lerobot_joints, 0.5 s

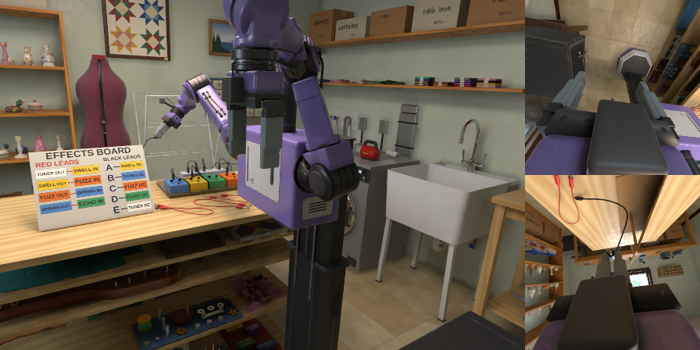R joints 156 40 -94 71 105 -106 101, 241 -770 1156, 71 3 -71, -4 100 0, 10. L joints 170 -20 -47 94 59 -115 -7, 383 394 1304, 0 0 -100, 0 -100 0, 94. Torso joints 776. Base. Camera 644 861 1413, -50 -83 -26, -86 51 3
{"right_j1.pos": 156.1, "right_j2.pos": 39.5, "right_j3.pos": -94.0, "right_j4.pos": 71.5, "right_j5.pos": 104.7, "right_j6.pos": -106.2, "right_j7.pos": 100.9, "right_grip.pos": 11, "left_j1.pos": 169.7, "left_j2.pos": -20.0, "left_j3.pos": -46.6, "left_j4.pos": 93.5, "left_j5.pos": 59.2, "left_j6.pos": -114.8, "left_j7.pos": -6.7, "left_grip.pos": 100, "t1.pos": 776.0, "forward.pos": 0.0, "left.pos": 0.0, "turn_left.pos": 0.0}

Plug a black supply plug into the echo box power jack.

{"right_j1.pos": 163.7, "right_j2.pos": 33.5, "right_j3.pos": -98.2, "right_j4.pos": 53.1, "right_j5.pos": 99.5, "right_j6.pos": -133.5, "right_j7.pos": 123.5, "right_grip.pos": 0, "left_j1.pos": 169.8, "left_j2.pos": -20.0, "left_j3.pos": -46.6, "left_j4.pos": 93.4, "left_j5.pos": 59.3, "left_j6.pos": -115.1, "left_j7.pos": -6.5, "left_grip.pos": 100, "t1.pos": 774.9, "forward.pos": 0.0, "left.pos": 0.0, "turn_left.pos": 0.0}
